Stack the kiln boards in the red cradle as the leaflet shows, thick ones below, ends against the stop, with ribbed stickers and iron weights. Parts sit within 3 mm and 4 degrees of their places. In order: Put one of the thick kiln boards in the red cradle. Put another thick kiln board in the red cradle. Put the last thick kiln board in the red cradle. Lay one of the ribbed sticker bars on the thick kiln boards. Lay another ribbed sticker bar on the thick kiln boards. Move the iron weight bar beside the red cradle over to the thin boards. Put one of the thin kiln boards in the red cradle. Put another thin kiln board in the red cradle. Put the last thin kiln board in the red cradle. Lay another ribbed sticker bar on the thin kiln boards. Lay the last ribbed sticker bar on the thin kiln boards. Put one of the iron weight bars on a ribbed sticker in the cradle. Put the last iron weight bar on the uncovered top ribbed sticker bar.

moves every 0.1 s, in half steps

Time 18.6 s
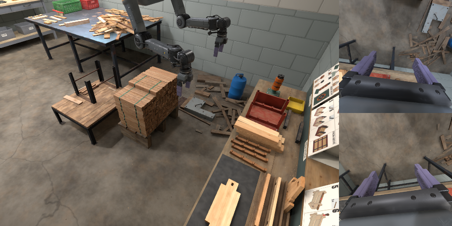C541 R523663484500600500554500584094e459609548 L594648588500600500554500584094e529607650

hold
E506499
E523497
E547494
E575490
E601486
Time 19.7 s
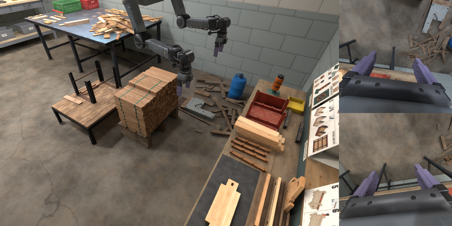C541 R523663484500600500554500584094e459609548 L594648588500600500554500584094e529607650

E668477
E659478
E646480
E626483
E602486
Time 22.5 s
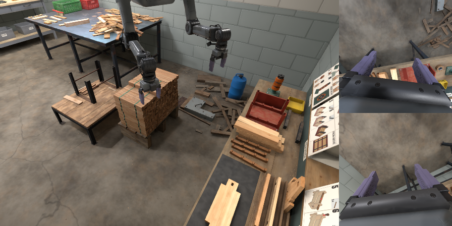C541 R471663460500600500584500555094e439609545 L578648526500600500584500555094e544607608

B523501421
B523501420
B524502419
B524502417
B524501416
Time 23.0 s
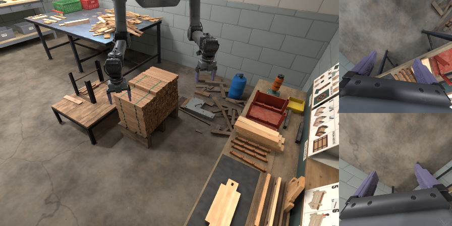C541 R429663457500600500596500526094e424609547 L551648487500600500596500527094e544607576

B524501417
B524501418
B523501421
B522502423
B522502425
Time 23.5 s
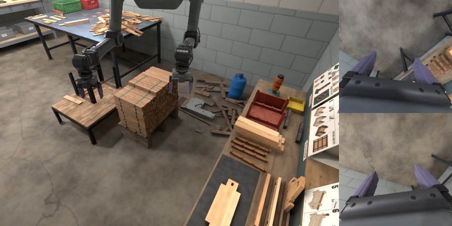C541 R387663467500600500600500496094e411609555 L513648458500600500600500496094e533607545

B521501428
B520501432
B518501437
B516499442
B514497448
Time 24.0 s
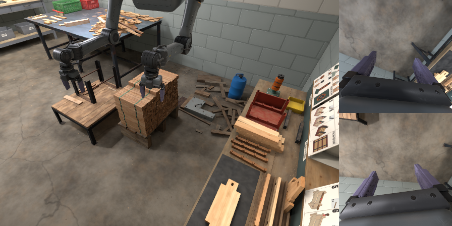C541 R357663485500600500596500471094e402609563 L476648445500600500596500471094e518607524

B512497453
B511497459
B509498466
B507499473
B506499479
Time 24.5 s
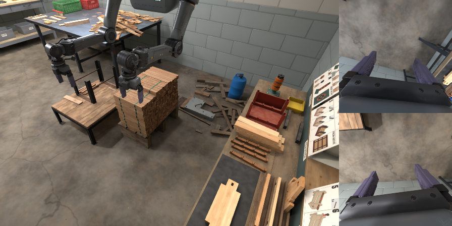C541 R340663499500600500590500457094e396609571 L452648442500600500590500457094e505607514

B504500486
B502500494
hold
hold
hold
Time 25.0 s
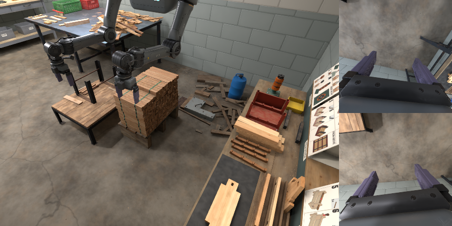C541 R337663502500600500589500455094e395609572 L448648442500600500589500455094e503607513

hold
L502500499
L504502495497500499500
L507506489496498500500
L510510482491496501500
L515512474488496503500
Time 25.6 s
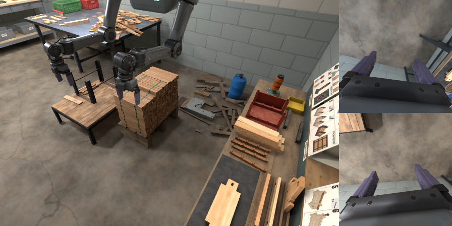C541 R337663502500600500589500455094e395609572 L450649439500600495590498457094e505608512

L519514467485496502500
L524516459482494502500
L528516454479494504500
L532516449474494504500
L538514443472494504500
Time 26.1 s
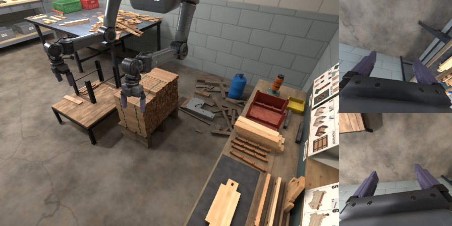C541 R337663502500600500589500455094e395609572 L457653426498597475592493462094e514609511

L540512440470496505500
L543508437467496507500
L547504435465498508500
L550500436462500507500e570498494
L550492436460504508500e576494493
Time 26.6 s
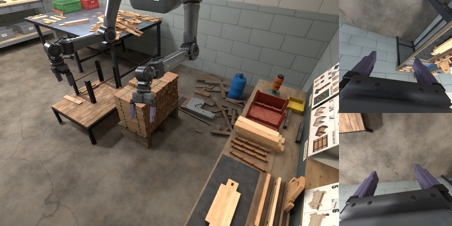C541 R337663502500600500589500455094e395609572 L470655409493583445594487468094e529610509

L550486440459506509500e578492496
L548480444459510509500e578488496
L544476454460514511500e581482497
L542468462460518511500e583478497
L540466473460522511500e584472499
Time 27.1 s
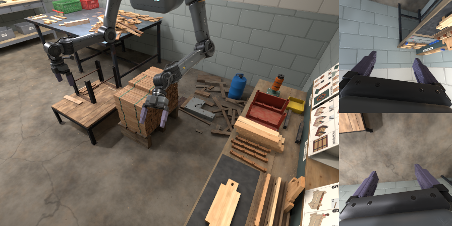C541 R337663502500600500589500455094e395609572 L482648396477556420591482462094e551606508

L535464485462526512500e583466497
L536464497467532511500e583458497
L537468510469538507500e585450496
L543476523472542504500e584442495
L555488532477542498500e583432493
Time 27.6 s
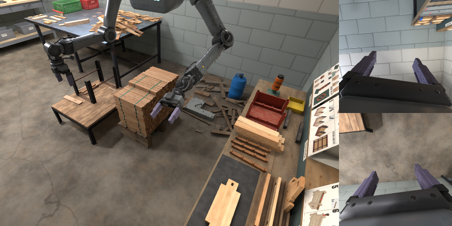C541 R337663502500600500589500455094e395609572 L493640398447530421575474440094e574593507

L573500534484542489500e578424493
L596510532487542480500e571416489
L617518528491538470500e564410488
L637518523494534464500e555406487
L651512519497532462500e547400485
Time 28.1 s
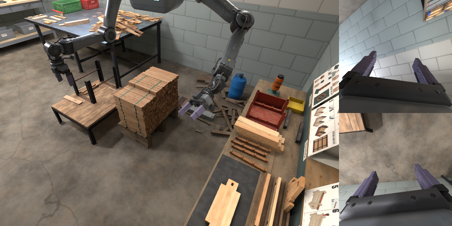C541 R337663502500600500589500455094e395609572 L524643406430540440540453421094e593570504

L661500515499530461500
L665486515499526461500
L663472516502524461500
L661458520504524462500
L658444519505522464500
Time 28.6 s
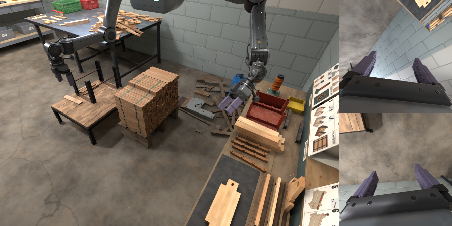C541 R337663502500600500589500455094e395609572 L568636411437565458502447415094e601542502

L654438524508520464500
L648430530508520464500
L643422533509518466500
L637416537511516465500
L628412538512516466500
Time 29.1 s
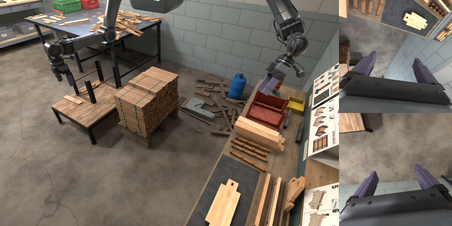C541 R337663502500600500589500455094e395609572 L607615421456586474471459413094e598516500

L619408539513514468500
L609406538513512468500
L597404534511512469500
L582404533514512473500
L570404529513510475500
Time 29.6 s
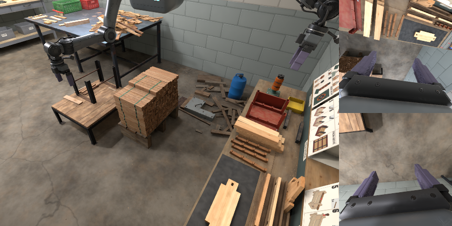C541 R337663502500600500589500455094e395609572 L634588431480597489452481414094e591499498

L558408525510508478500
L547416522509506480500
L536424520508506483500
L527434514508504486500
L521444511507504489500
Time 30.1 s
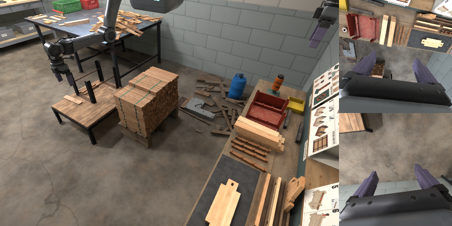C541 R337663502500600500589500455094e395609572 L644567436496600497446495416094e584489497

L515456509506504491500
L510468508505502492500
L505480504
hold
hold
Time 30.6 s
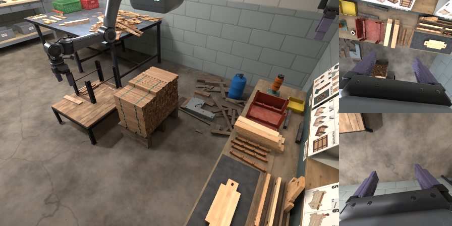C541 R337663502500600500589500455094e395609572 L646561437500600500445500417094e581486496

hold
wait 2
R500504500 L500504500
R500510500e500512500 L500510500e500510500
R500518500e500520500 L500518500e498518501
R500524500e500526500 L500524500e498524501
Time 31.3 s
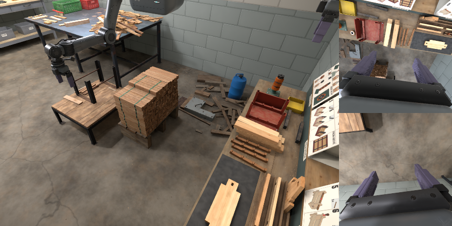C541 R337666502500600500589500455094e395611572 L646564437500600500445500417094e581488496

R500528500e500530500 L500528500e500528500
R500536500e500536500 L500536500e500536500
R500542500e500540500 L500542500e500540500
R500546500e500542500 L500546500e500542500
R500550500e500542500 L500550500e500542500
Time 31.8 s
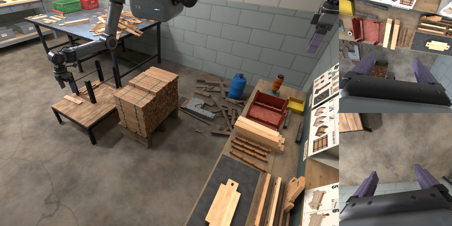C541 R337677502500600500589500455094e395621572 L646575437500600500445500417094e581498496

R500546500e500540500 L500546500e500542500
R500542500e500540500 L500542500e500540500
R500538500e500540500 L500540500e500538500
R500540500e500540500 L500540500e500538500
R500538500e500540500 L500536500e498538501
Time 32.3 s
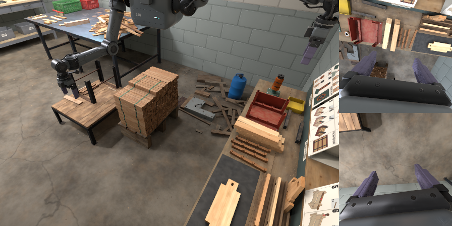C541 R337689502500600500589500455094e395632572 L646587437500600500445500417094e581510496

R500538500e500540500 L500538500e498538501
R500536500e500540500 L500538500e498538501
R500540500e500540500 L500540500e500540500
R500540500e500540500 L500538500e500540500
R500538500e500540500 L500538500e500538500
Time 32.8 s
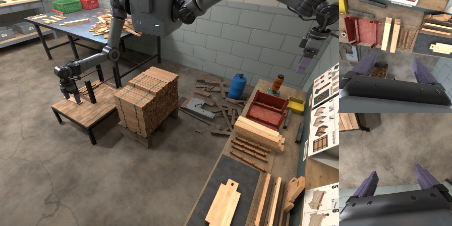C541 R337699502500600500589500455094e395643572 L646597437500600500445500417094e581521496

R500540500e500540500 L500540500e500538500
R500542500e500540500 L500542500e500540500
R501540502e500540500 L500540500e500540500
R500538500e500540500 L500538500e500538500
R500538500e500540500 L500538500e500538500
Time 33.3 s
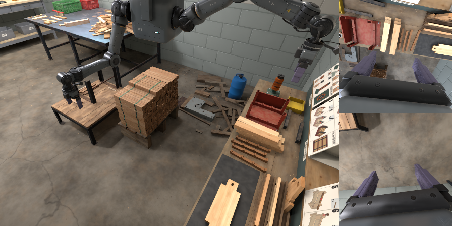C541 R337710502500600500589500455094e395654572 L646608437500600500445500417094e581531496

R500540500e500540500 L500540500e500538500
R500540500e500540500 L500540500e500538500
R500540500e500540500 L500538500e500538500
R500538500e500540500 L500538500e500538500
R500538500e500540500 L500538500e500538500
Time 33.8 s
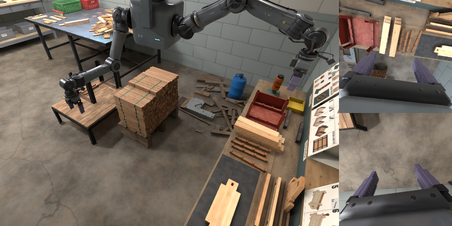C541 R337721502500600500589500455094e395665572 L646619437500600500445500417094e581542496

R500538500e500540500 L500538500e500538500
R500538500e500540500 L500538500e500538500
R500540500e500540500 L500540500e500540500
R500540500e500540500 L500540500e500540500
R500540500e500540500 L500542500e500540500
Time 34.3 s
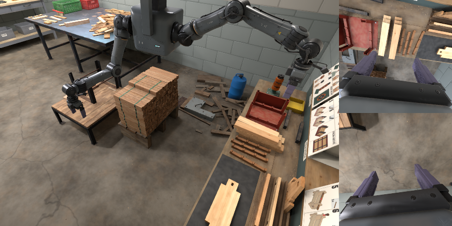C541 R337732502500600500589500455094e395676572 L646630437500600500445500417094e581553496

R500538500e500540500 L500538500e500540500
R500538500e500540500 L500538500e500540500
R500540500e500540500 L500540500e500538500
R500540500e500540500 L500540500e500538500
R500540500e500540500 L500540500e500540500
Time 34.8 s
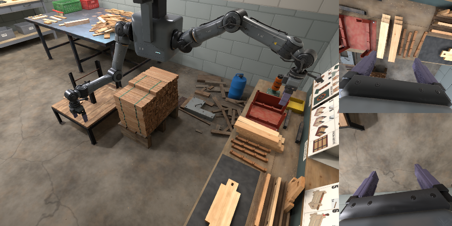C541 R337743502500600500589500455094e395687572 L646641437500600500445500417094e581564496

R500540500e500540500 L500540500e500540500
R500540500e500540500 L500540500e500540500
R500538500e500540500 L500538500e500538500
R500538500e500540500 L500538500e500538500
R500538500e500540500 L500538500e500538500
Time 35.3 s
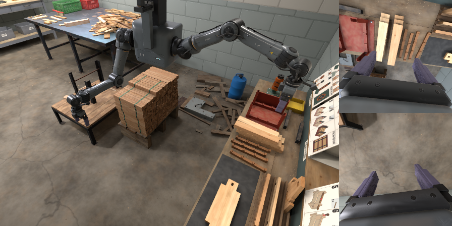C541 R337754502500600500589500455094e395698572 L646652437500600500445500417094e581575496

R500538500e500540500 L500538500e500538500
R500536500e500540500 L500536500e498538501
R500530500e500540500 L500530500e498536501
R500522500e500532500 L500522500e498530501
R500516500e500520500 L500514500e498518501
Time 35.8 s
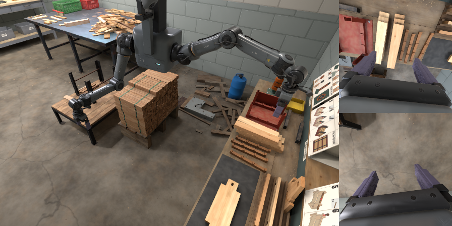C541 R337762502500600500589500455094e395708572 L646660437500600500445500417094e581585496

R500510500e500510500 L502510499e500508500
hold
L500502500
hold
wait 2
R500506500e500506500 L500506500e500506500
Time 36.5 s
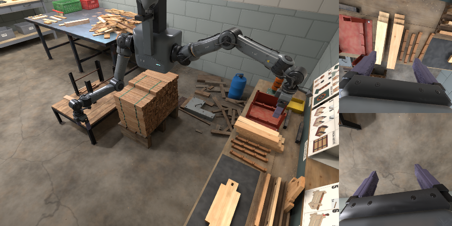C541 R337763502500600500589500455094e395709572 L646661437500600500445500417094e581586496

R500518500e500518500 L500518500e500518500
R500534500e500532500 L500534500e500532500
R500546500e500540500 L500546500e500540500
R500552500e500542500 L500552500e502544499
R500546500e500540500 L500546500e500542500
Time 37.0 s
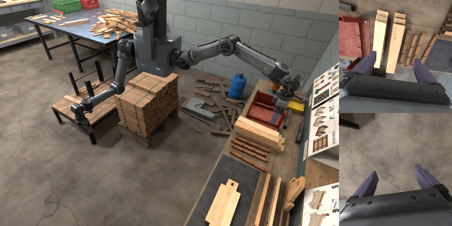C541 R337774502500600500589500455094e395717572 L646672437500600500445500417094e581595496

R500542500e500540500 L500542500e500540500
R500538500e500540500 L500538500e498538501
R500538500e500540500 L500540500e500540500
R500538500e500540500 L500540500e500538500
R500540500e500540500 L500540500e500538500
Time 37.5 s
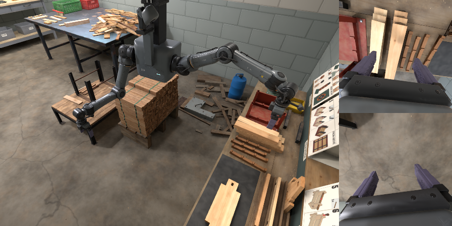C541 R337785502500600500589500455094e395728572 L646683437500600500445500417094e581606496

R500534500e500540500 L500532500e498536501
R500518500e500532500 L500518500e497528502
hold
hold
hold
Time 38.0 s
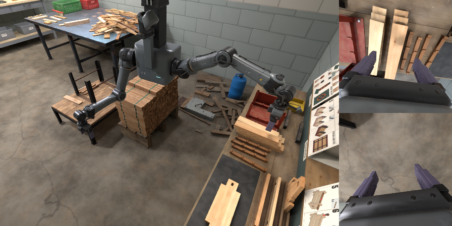C541 R337788502500600500589500455094e395735572 L646686437500600500445500417094e581611496

hold
hold
L480516513500500500478
L461534524
L455552530
L457566529
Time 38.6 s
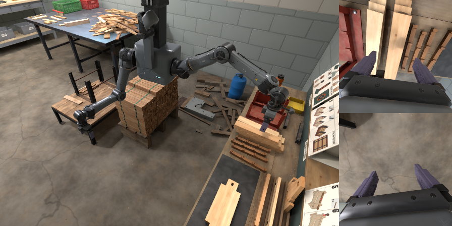C541 R337788502500600500589500455094e395735572 L640693441500600500445500417088e577606499

L471572521
L486568508
L497556502
L500542500
L500524500
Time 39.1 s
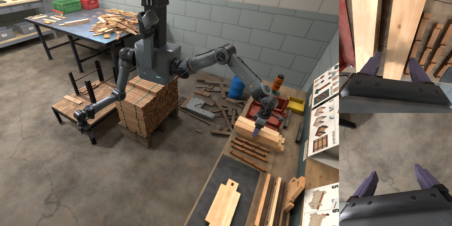C541 R337788502500600500589500455094e395735572 L636709444500600500445500417072e579608497

hold
hold
hold
L500500500500502500460
L500500500500502500460
L500500500500500500460
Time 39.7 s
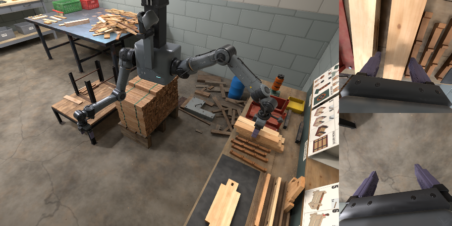C541 R337788502500600500589500455094e395735572 L636710444500600500444500417068e579609497

L500500500500498500460
L500500500500500500460
L500500500500500500490
L500486500500500500490
L500462500500500500490
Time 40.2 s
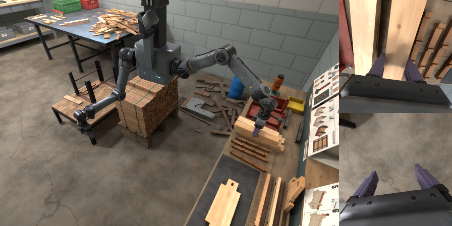C541 R337788502500600500589500455094e395735572 L636709444500600500444500417049e579608497

L509434506499508498500
L521412518500518500500
L536414534500530500500
L552434550500544500500
L561462559500554500500
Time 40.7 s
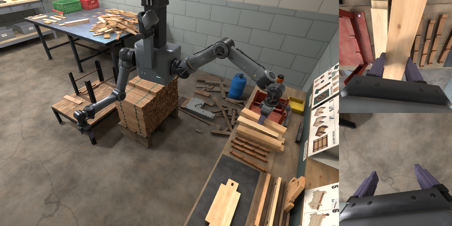C541 R337788502500600500589500455094e395735572 L643689451500600500427500432049e577601503

L565484563500558500500
L565496563502558499500
L565498563502558499500
L567498562500558500500
L568500564500558500500
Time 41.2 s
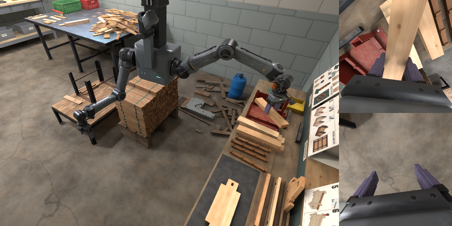C541 R337788502500600500589500455094e395735572 L661687468500600500402500481049e585606508

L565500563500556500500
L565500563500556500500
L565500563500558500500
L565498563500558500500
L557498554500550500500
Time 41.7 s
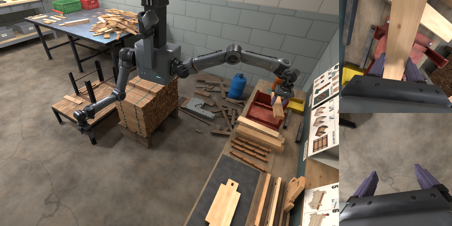C541 R337788502500600500589500455094e395735572 L679687486500600500407500536049e599618518

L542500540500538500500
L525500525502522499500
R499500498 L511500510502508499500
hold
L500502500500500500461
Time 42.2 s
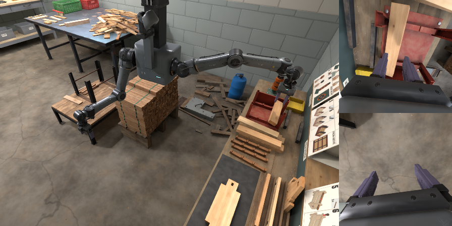C541 R337788502500600500589500455094e395735572 L685687492500600500415500553039e603625522

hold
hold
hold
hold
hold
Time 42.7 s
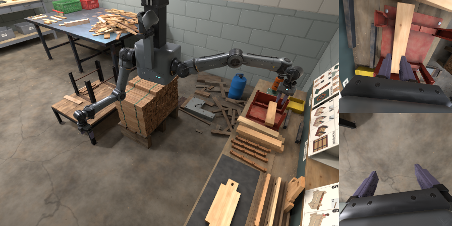C541 R337788502500600500589500455094e395735572 L685688492500600500415500553017e603625522

hold
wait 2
L500500500500500500540
L500500500500500500540
L500500500500500500540
L500500500500500500540
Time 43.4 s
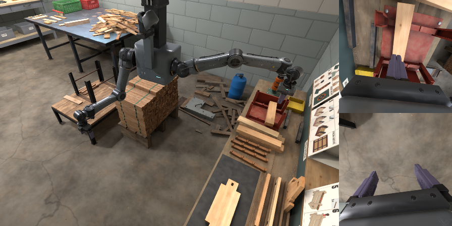C541 R337788502500600500589500455094e395735572 L685688492500600500415500553008e603625522

L500500500500500500540
L500500500500500500540
L500500500500500500536
hold
hold
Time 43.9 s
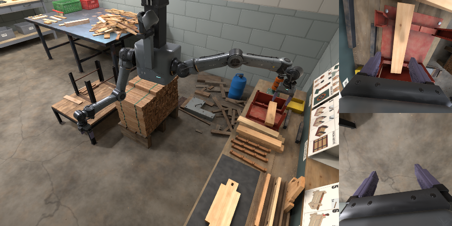C541 R337788502500600500589500455094e395735572 L685688492500600500415500553072e603625522

hold
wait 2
L492524503500496500500
L483548506500494500500
L481568507500492500500
L487576506500490500500
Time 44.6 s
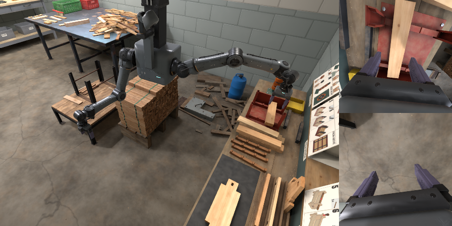C541 R337788502500600500589500455094e395735572 L683697493500600500413500550072e602623520

L493576504
L497564502
L498550501
L500538500
L502520499
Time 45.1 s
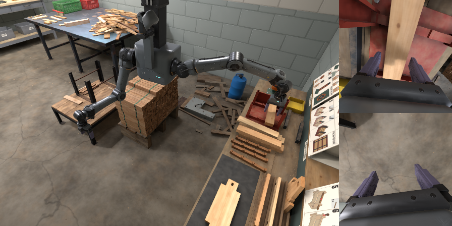C541 R337788502500600500589500455094e395735572 L682713494500600500412500547072e603628516

hold
L500500500
hold
L500500500500498500460
L500500500500498500460
L500500500500500500460
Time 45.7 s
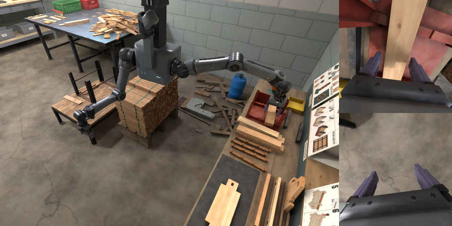C541 R337788502500600500589500455094e395735572 L682714493500600500412500547072e603629516

hold
L500500500500500500460
L500500500500500500460
L500498500500500500490
L500490500500500500490
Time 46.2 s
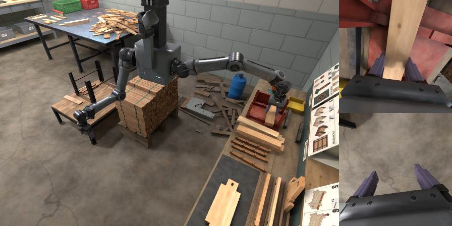C541 R337788502500600500589500455094e395735572 L682714494500600500412500547049e603629516

L505484497500502500490
L524486492500508500500
L536494487500512500500
L535504488499510498500
L525512491499506498500
